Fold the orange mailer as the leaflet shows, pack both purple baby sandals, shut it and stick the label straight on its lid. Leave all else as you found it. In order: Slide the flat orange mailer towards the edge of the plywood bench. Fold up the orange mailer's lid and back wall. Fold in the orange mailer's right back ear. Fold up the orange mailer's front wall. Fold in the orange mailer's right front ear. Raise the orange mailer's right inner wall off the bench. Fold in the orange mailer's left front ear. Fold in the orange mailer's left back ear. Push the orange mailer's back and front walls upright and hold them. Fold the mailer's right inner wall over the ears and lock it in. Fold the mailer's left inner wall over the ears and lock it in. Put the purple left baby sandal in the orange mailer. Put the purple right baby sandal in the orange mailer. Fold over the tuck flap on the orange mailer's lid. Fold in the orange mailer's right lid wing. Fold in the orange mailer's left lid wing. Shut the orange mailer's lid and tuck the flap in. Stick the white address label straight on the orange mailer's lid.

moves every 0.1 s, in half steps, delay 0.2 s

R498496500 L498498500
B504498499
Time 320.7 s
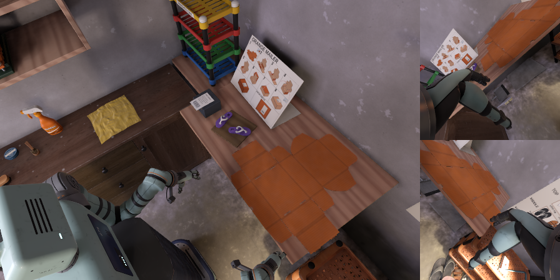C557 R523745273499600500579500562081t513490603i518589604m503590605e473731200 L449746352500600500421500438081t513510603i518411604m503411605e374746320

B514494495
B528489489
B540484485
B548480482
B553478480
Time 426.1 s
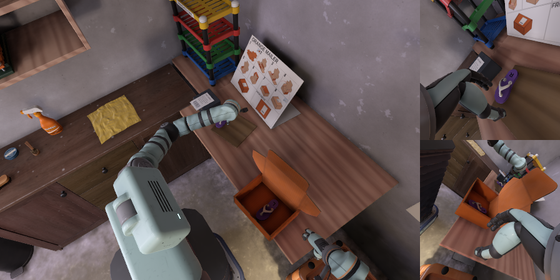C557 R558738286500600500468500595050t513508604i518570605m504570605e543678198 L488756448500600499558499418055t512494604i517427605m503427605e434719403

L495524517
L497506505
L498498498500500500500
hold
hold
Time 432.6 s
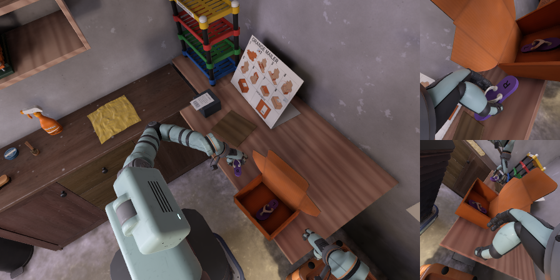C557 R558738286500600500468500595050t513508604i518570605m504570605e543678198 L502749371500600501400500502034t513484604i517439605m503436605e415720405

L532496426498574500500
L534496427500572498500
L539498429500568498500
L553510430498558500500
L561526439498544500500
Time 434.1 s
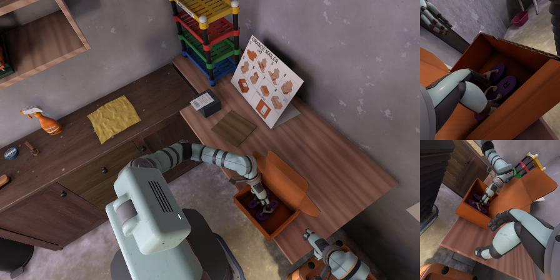C557 R559738286500600500468500595050t513508604i518570605m504570605e543678198 L522775341500600500439500579034t513484604i517439605m503437605e442736388

L498498500t500488497m500502500
hold
hold
hold
L496498503
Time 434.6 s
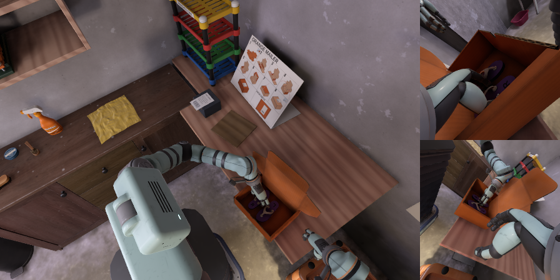C557 R559738286500600500468500595050t513508604i518570605m504570605e543678198 L522775341501600500438500579034t512484604i517439605m503436605e442737387

hold
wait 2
Lt501494499i500505499m500502500
Lt501500500i500500501m500501500
Lt500501500i500499500m500499500
Lt500501500i500498500m500498500
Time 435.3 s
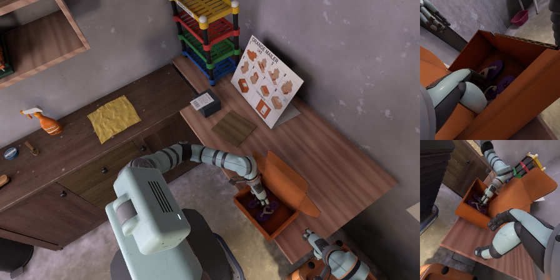C557 R559738286500600500468500595050t513508604i518570605m504570605e543678198 L522775342501600500438500579034t512484604i518439605m503436605e442737388

Lt500501500i500497500m500497500
Lt500502500i500497500m500497500
Lt500508500i500489500m500491500
Lt501516500i500481499m500487500
Lt501517500i500475498m500484500
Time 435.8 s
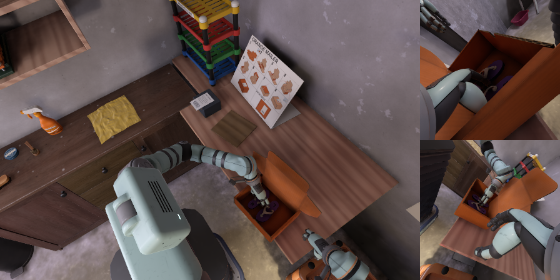C557 R558738286500600500468500595050t513508604i518570605m504570605e543678198 L522775342501600500438500579041t512488604i518436605m503433605e442737388

Lt501513500i500480497m500486500
Lt501509500i500495500m500488500
Lt501506499i500504501m501492499
L500498498t501505499m501495499
L503498493t500499500i500504501m501500500
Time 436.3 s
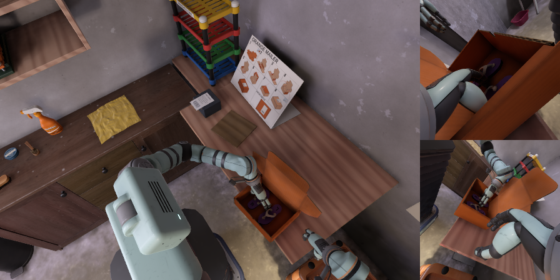C557 R559738286500600500468500595050t513508604i518570605m504570605e543678198 L522775342501600500438500579080t513505605i518412604m503414605e442737388

L506498489t500490502i500507502m500505501
L508498486t500482503i500510502m500508501
L506490489t500482502i500511502m499507501
L499476496
L496456503t500496500i500502500
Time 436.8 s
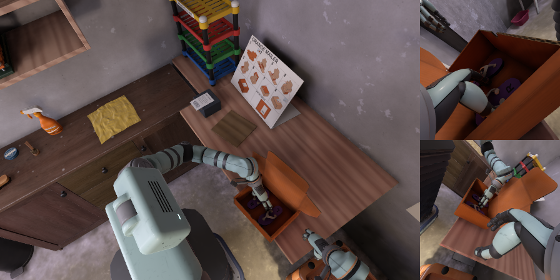C557 R558738286500600500468500595050t513508604i518570605m504570605e543678198 L524775340501600500438500579070t513500606i518421606m504416605e444737386

L496440503t499515498i500490498m500498499
L496448501e512482510
L496474501t500513498
Lm500499500
hold
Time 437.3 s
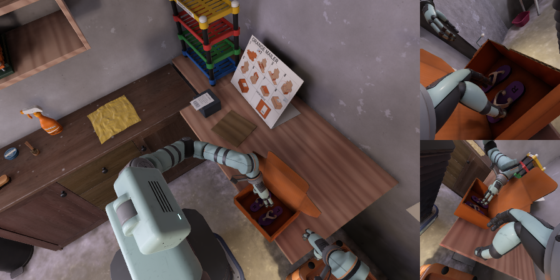C557 R559738286500600500468500595050t513508604i518570605m504570605e543678198 L524765339501600501438500579067t512499606i518420606m503418605e446732389

hold
R502486512527508514500t500495500i500505500m500505500 L501496492500472500500t500495500i500505500m500505500
R506474525555516527500t500490500i500511500m500511500 L504494485500442500500
R511472529564518532500t500485500i500516500m500516500 L505494481500432500500m500505500e495524481
R511474529567518533500t500485499m500515500 L505494479500432498500t500496500i500504500m500505500e501530469
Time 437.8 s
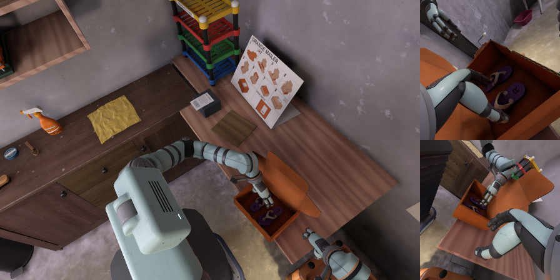C557 R559737287495600507470491595051t513507604i518571605m504571605e543680197 L524764339500600501432500573073t513503605i518418605m503418605e445733389

R511474531567518533500i500509499 L505494481500430498500t500496500m500502500e508530464
R512476533567518533500 L506496485500430500500t500483500i500511500m500506500e515530455
R510476535567520533500 L506500487500432500500t500498500i500501500m500501500
R508476535567520533500 L504504489500432500500t500487500i500508500m500506500
R508478533567520533500 L505506491500432500500t500507500i500496500m500499500
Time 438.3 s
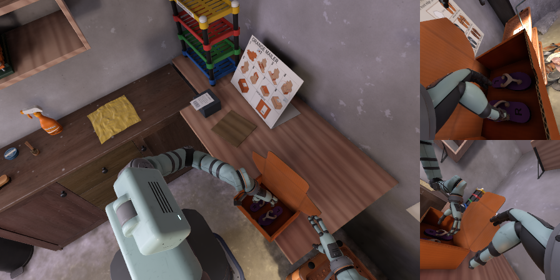C557 R561730297473572564497433574081t512490603i518588605m503589605e539699192 L526764334500600501401500517057t513495605i517426606m503424605e446740381

R508478537562518532500 L503508493500434500500
R516466556544514521500 L501516494500444502500e517520442
R520458570522508510500 L501528496500460502500t500504499e515504471
R513470551 L502540500500478500500e505498495
R501486520 L498546500e497500509
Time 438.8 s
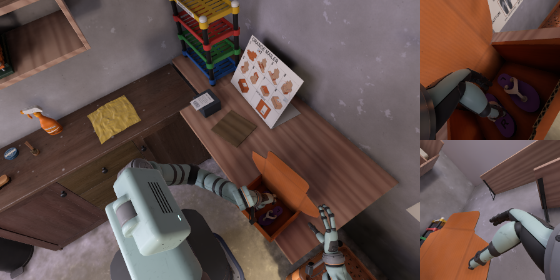C557 R565721309472520594528408528081t512489603i518587605m503589605e532729203 L528766331499600500409499458056t513495605i518426606m503426605e450749364

L496542499e494500511
L496530499
L496520499
L498520500
hold
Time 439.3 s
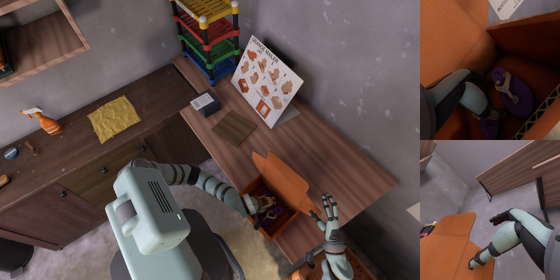C557 R566717315473517595530408525081t512489603i518587605m503589605e533730208 L528776331501600500414501449058t513495604i517425605m503425605e450748364

Lt500501501i501500500
Lm501500501
hold
hold
R500496502 Li501499500
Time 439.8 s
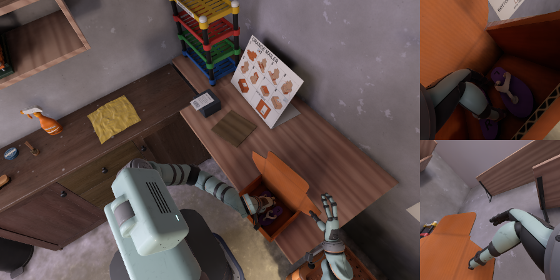C557 R567718315473517595530408525081t512489603i518587605m503589605e534731208 L528776331500600500414500449058t513496605i517426605m503426605e450748364

Lm501499502
hold
Li501498500m501498502
hold
R491498516502500500500
R472498539504500497500
R462498551 Lm502497502
R463498547502500498500
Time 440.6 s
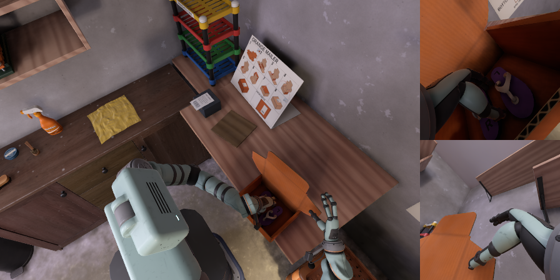C557 R566718316473516595530408524081t512489603i518587605m503589605e534731209 L528776331500600500414500449058t513496605i518425605m503426605e450748364

R468498540
R472498537 Lm501496502
R476498526510500488500 Lt499499499
R481500509527500465500
R485504494540500449500
